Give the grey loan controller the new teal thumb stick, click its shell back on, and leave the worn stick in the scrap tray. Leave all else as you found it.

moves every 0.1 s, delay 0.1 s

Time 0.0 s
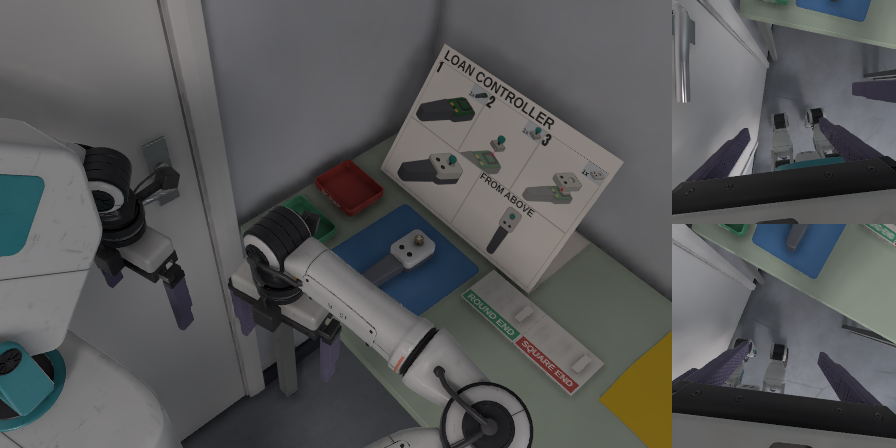C552 R486718362500600500586500448128e540661311 L434712378500600500585500448128e370606370

hold
B500500496
B500500484
B500500469
R501500499 B500500455
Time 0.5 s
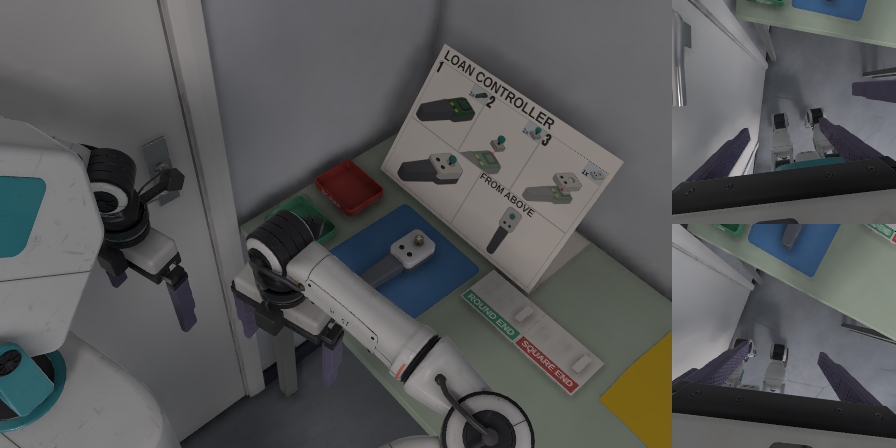C552 R487718359500600500584500445128e540661308 L436712377500600500584500445128e371606371

L501500499 B500500444
B500500436
B500500431
R500500499 B500500431
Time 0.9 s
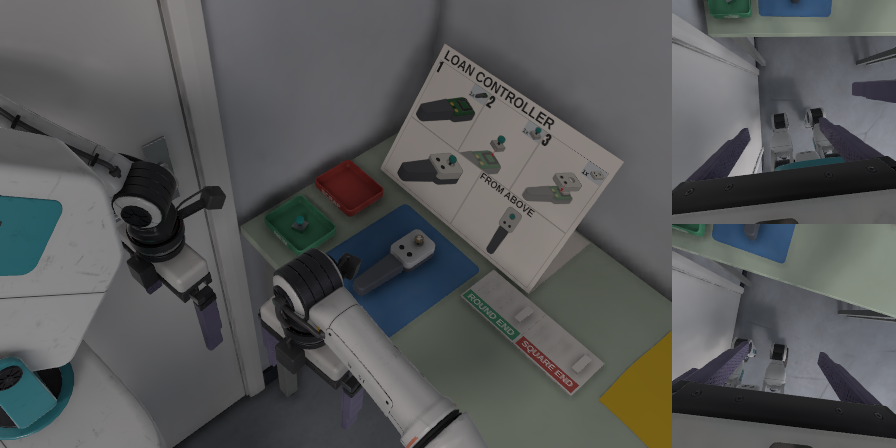C552 R496718344500600500573500431128e539661287 L449712372500600500572500431128e383606377

B500500434
R500500500 B500500441
B500500451
R500500501 B500500464
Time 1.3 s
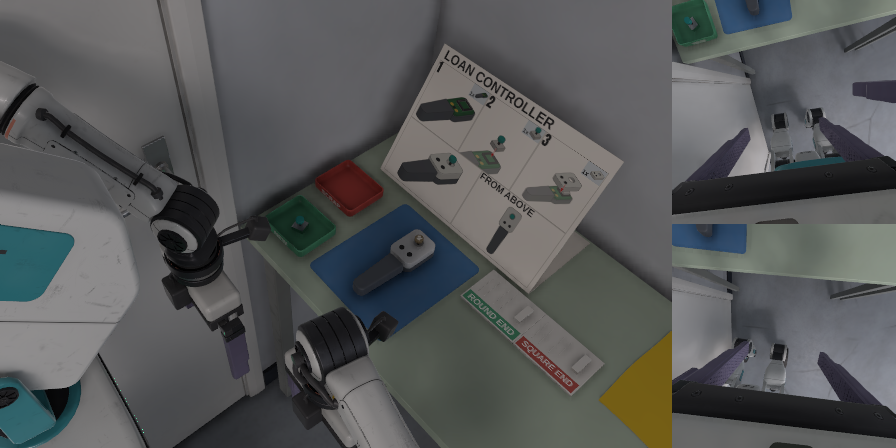C552 R502718327500600500558500418128e533661261 L461712363500600500558500418128e398606381

L500500501 B500500479
B502500493
R499500501 L499500501 B510500500
B522500501
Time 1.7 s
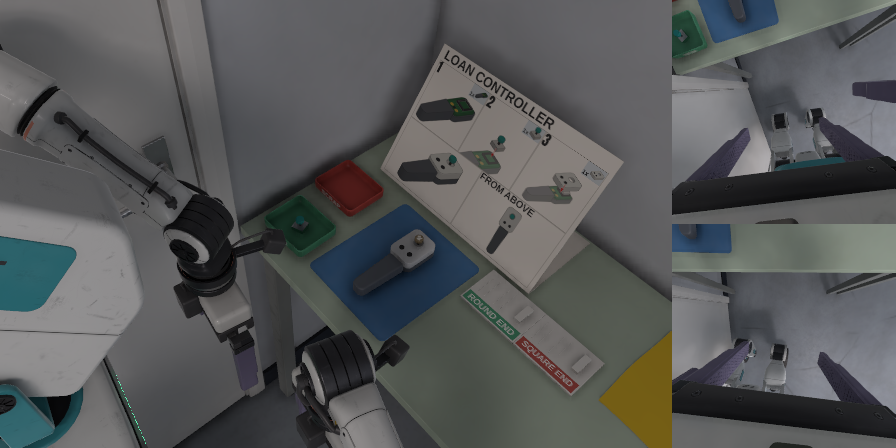C552 R504717322500600500553500415128e529661252 L465712361500600500553500415128e404606382

B536500500
B547500500
B555500500
B558500500
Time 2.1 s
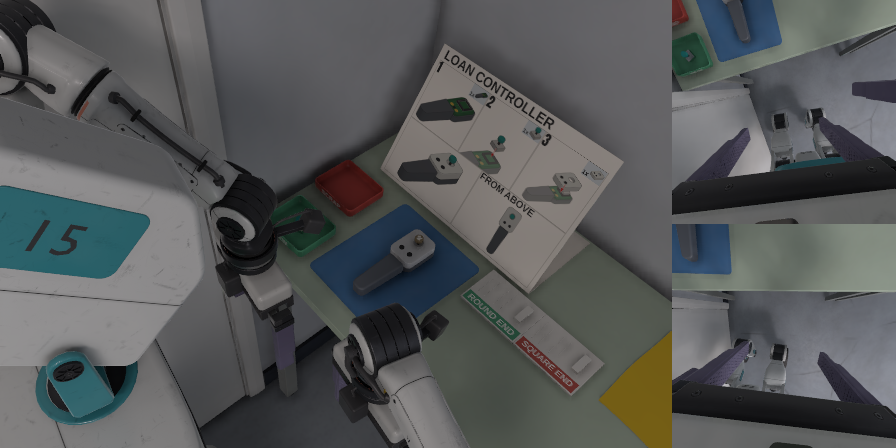C552 R518718332500600500553500415128e542661260 L479712370500600500553500415128e416606390

B558500500
B554500500
R500500500 B547500500
B536500500
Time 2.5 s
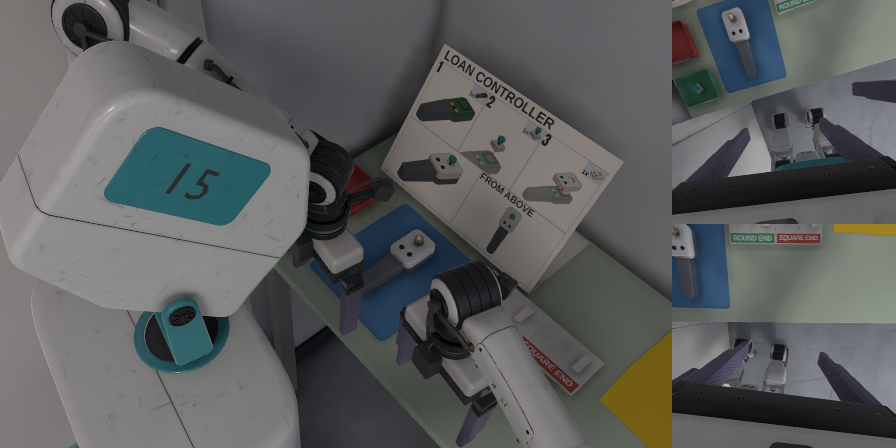C552 R540718345500600500553500415128e563661274 L501712384500600500553500415128e438606404

B523500500
B509500501
B501500506
B498500516
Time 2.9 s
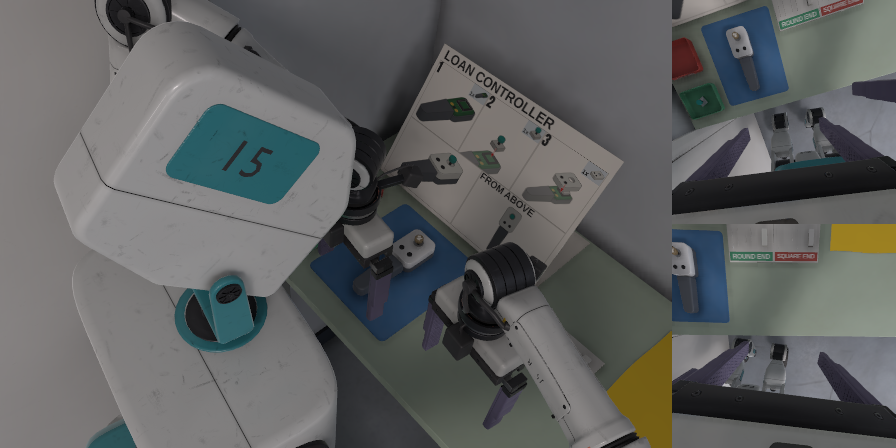C552 R547718350500600500554500416128e573661280 L508712388500600500553500415128e447606410

B499500528
B500500540
R500500501 B501500551
B501500559
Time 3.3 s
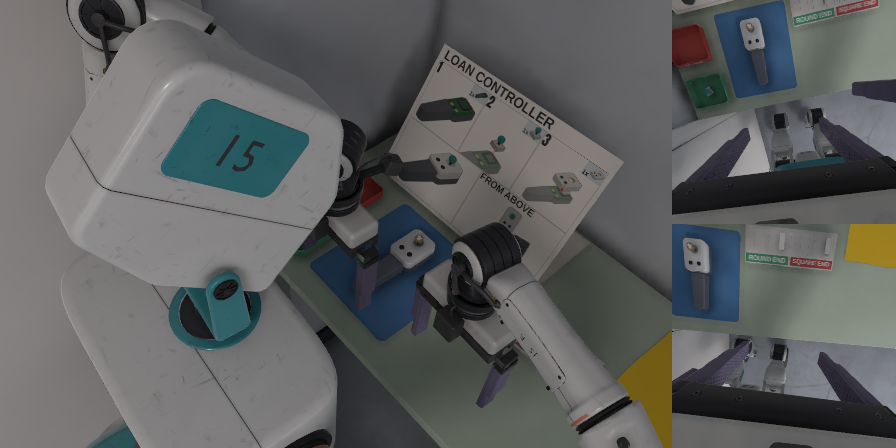C552 R544718359500600500562500421128e577661290 L502712393500600500562500421128e440606409

B501500566
B500500571
L499500501 B500500574
B500500574
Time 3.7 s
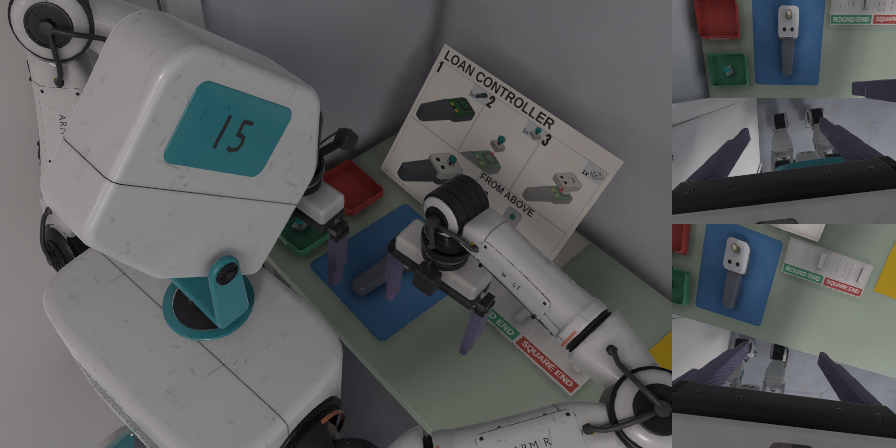C552 R537718377500600500577500436128e583661315 L488712401500600500577500436128e425606404

L500500500 B500500573
R500500500 B500500569
B500500564
B500500557
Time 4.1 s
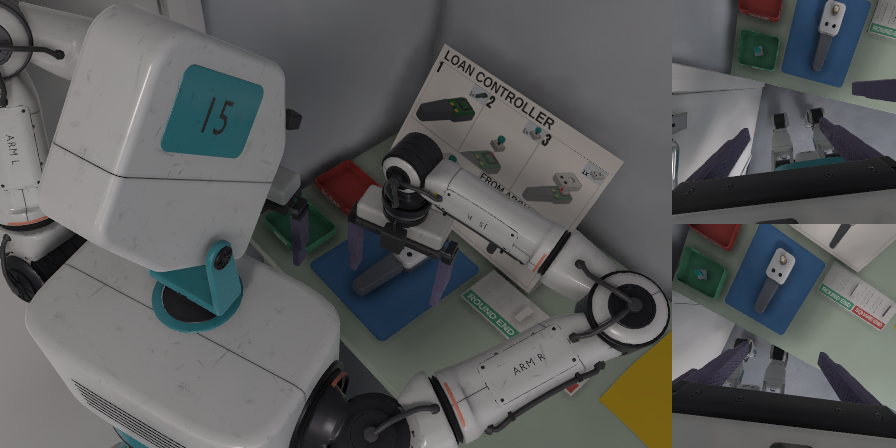C552 R525718394500600500589500455128e583661345 L472712407500600500589500454128e410606396

B500500548
B500500537
B500500525
L501500500 B500500513
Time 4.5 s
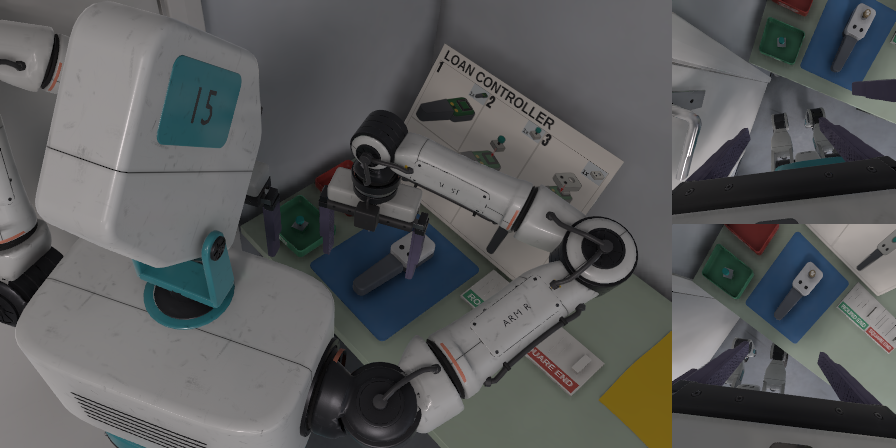C552 R516718403500600500595500467128e580661364 L461712409500600500594500467128e401606388

R501500499
hold
hold
hold
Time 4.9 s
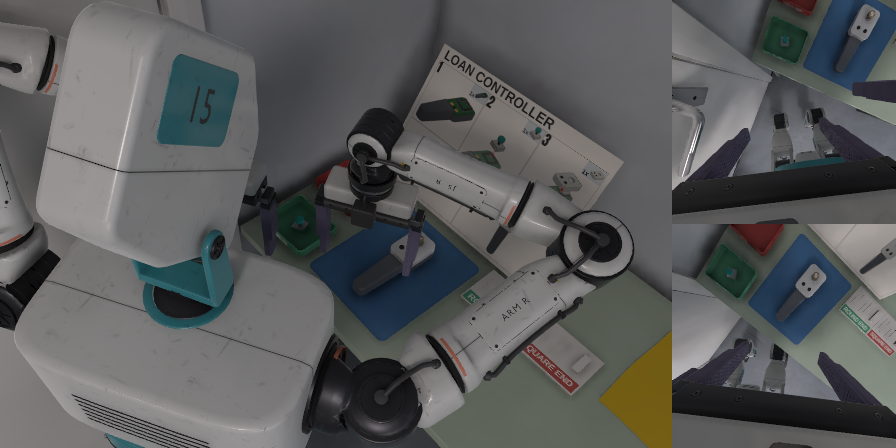C552 R515718404500600500595500469128e580661367 L461712409500600500595500468128e400606387

hold
Le493505514
Le486511527
Le484515531
Le486517532
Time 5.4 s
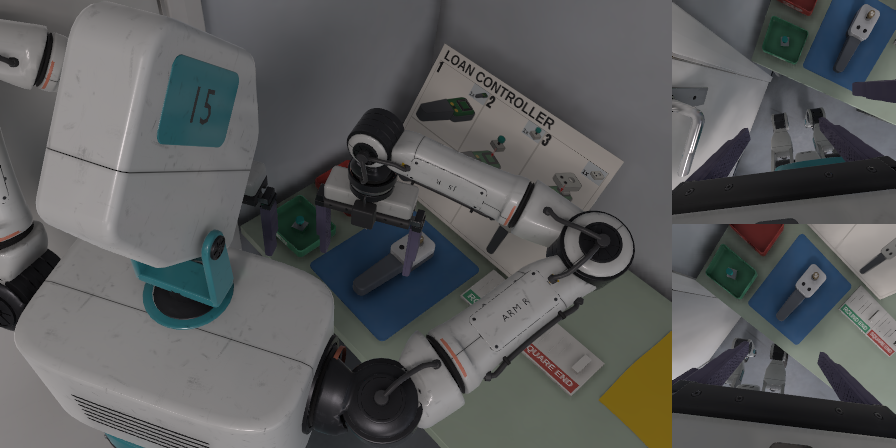C552 R515718404500600500595500469128e580661367 L461712409500600500595500468128e397608393

L500500501500500500500
hold
L500500500
hold
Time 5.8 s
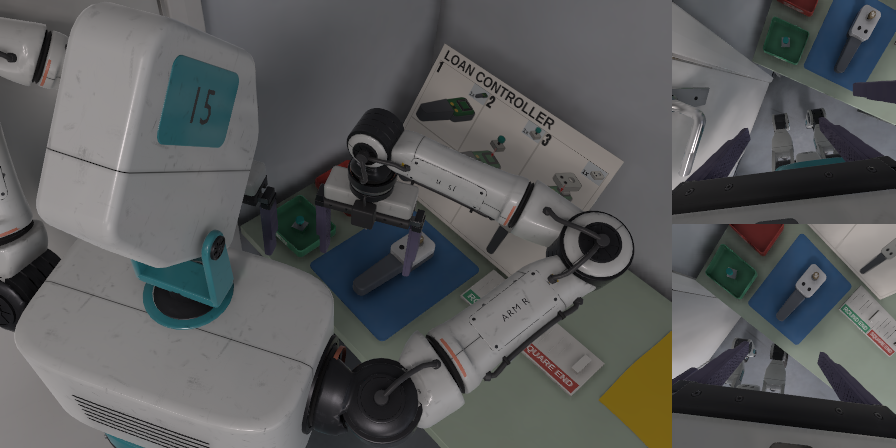C552 R515718404500600500595500469128e580661367 L460712409500600500595500468128e395609396

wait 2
B495500505
B482500517
B466499530
R498499498 B455498539
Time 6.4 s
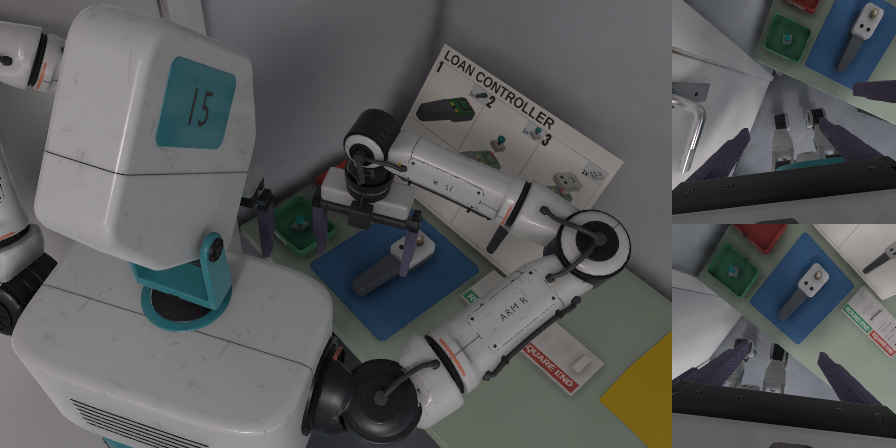C552 R513718403500600500596500471128e578661366 L458712407499600500596501470128e393609391

L499499498 B453498541
B461499535
B475500523
hold
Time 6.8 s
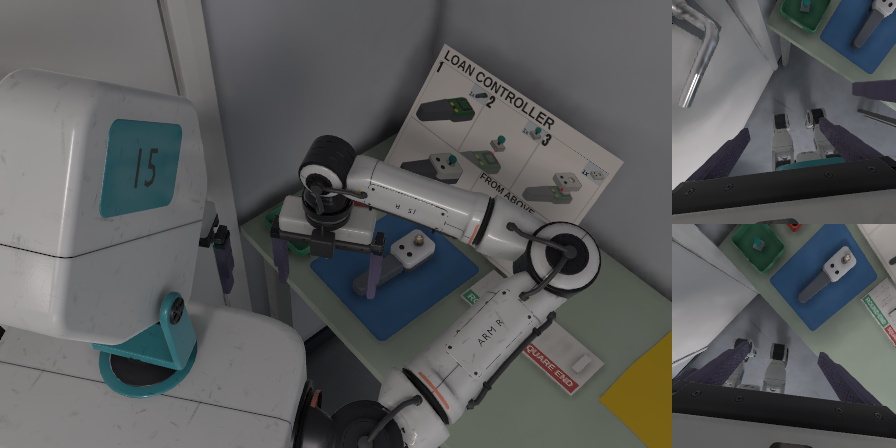C552 R498718389500600500598500482128e568661362 L444712386500600501598500482128e381609365

hold
hold
hold
R500499498
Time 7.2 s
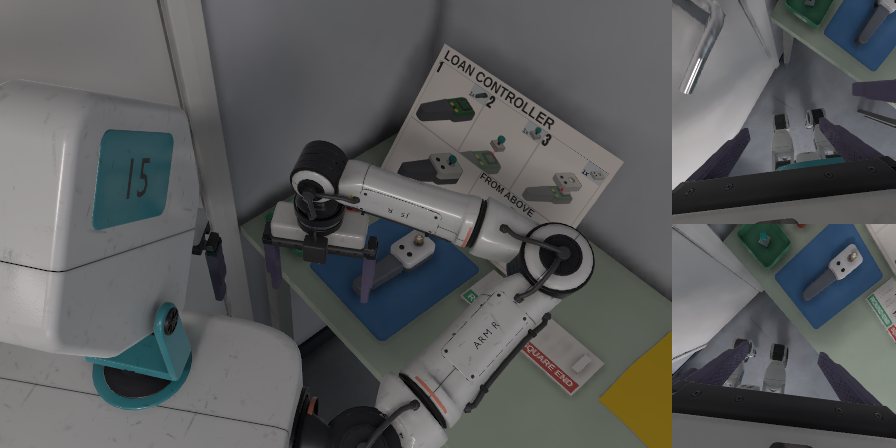C552 R497718389500600500599500484128e567661362 L443712385500600500599500483128e380609362

hold
hold
hold
R505502506500504500460 L514506507503504498460e506505513
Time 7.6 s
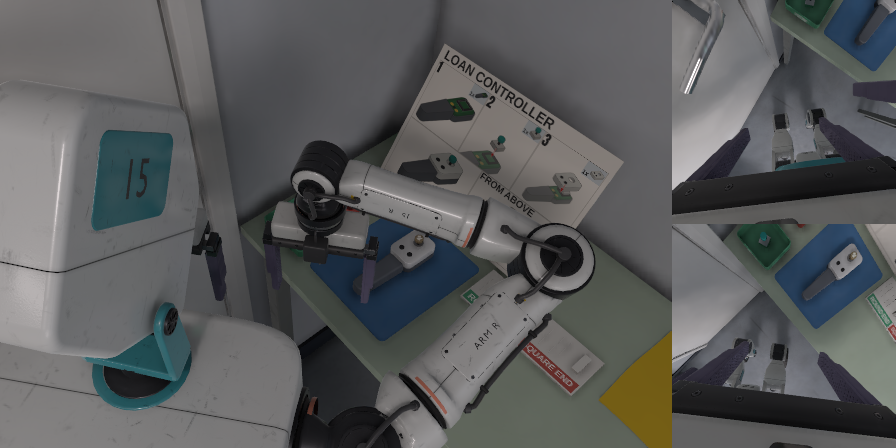C552 R497718388500600500599500484128e567661362 L443712385500600500599500483128e380609362

R512505514500507500460 L530513515507507496460e513510525
R518509521500509500460 L538517520509509494460e516514530
R521510525500511500500 L540517521510511493460e515518531
R522511527500511500500 L540516520510511492460e518516525
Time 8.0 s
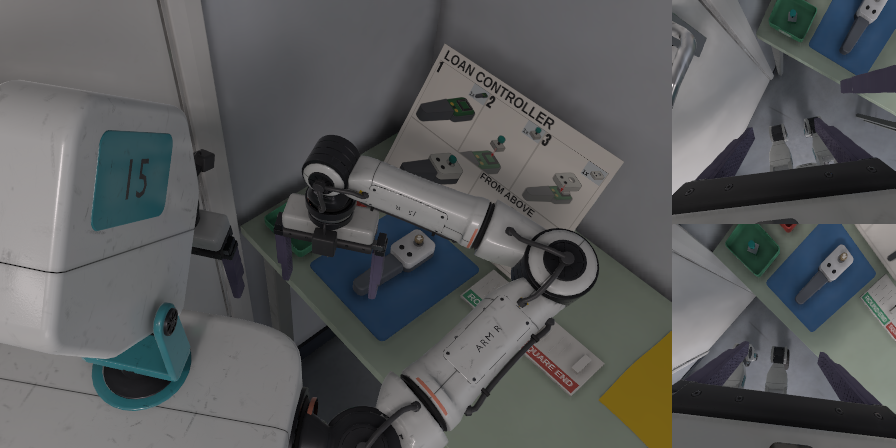C552 R502720394500600500597500475128e568663360 L453717390505599509597497474100e385613371

R522511528501511500475 L541516520510511492460
R523512528501511499500 L542516520511512492460
R523512528501511499500 L542516521511511492460
R522512528501511500500 L540516521510511492500
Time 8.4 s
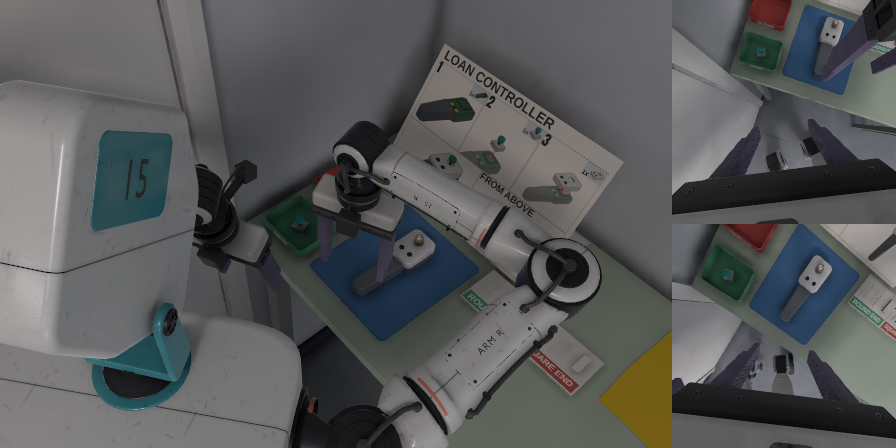C552 R512725406500600499591500458088e570666359 L471724399519596522590492457088e396619379

R523513527500512500500 L541515520511512492500e534504497
R523513527500512500500 L541515520511512492460
R522514527501511499500 L541514520511511492460e530513504
R522515527501511499500 L540515520511511492460e520524517
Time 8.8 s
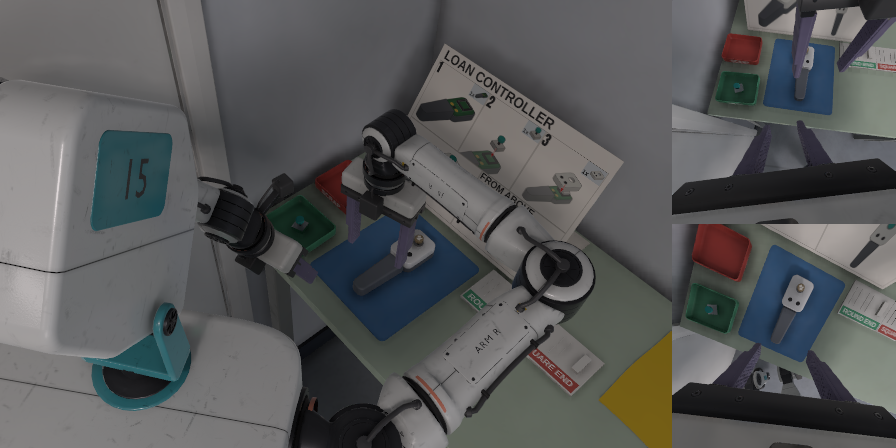C552 R522731418499600499582500442084e569669361 L490731408534589531580491440048e411622379

R521515527501511500500 L541515520511511492460e512535528
R520514525501511500500 L541514520511511492460e504545535
R518513522501510499500 L541513520511511492473e501551535
R514511517501509499500 L539513520511511492500e504548527
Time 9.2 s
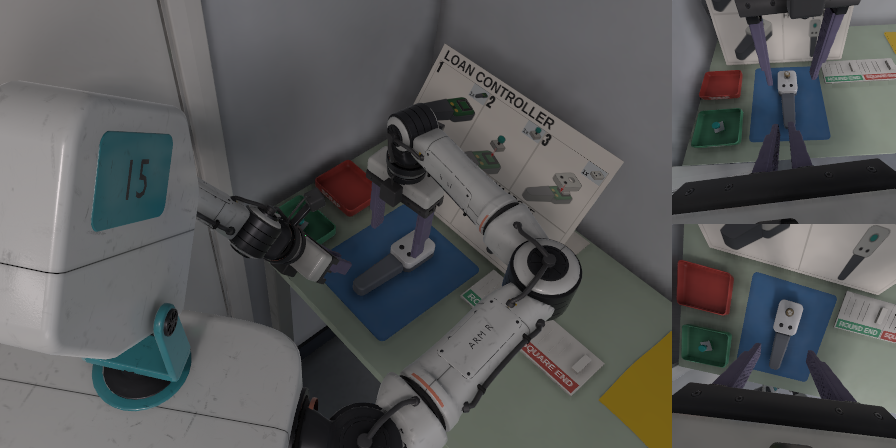C552 R531737430499600499571500429084e567672364 L508739416549579537567493426006e417637391

R510508512501507500500 L536512519510510493500
R506505506 L529510514509509494500
R502502502500501500500 L520507510508507495500
L510503506504504496500
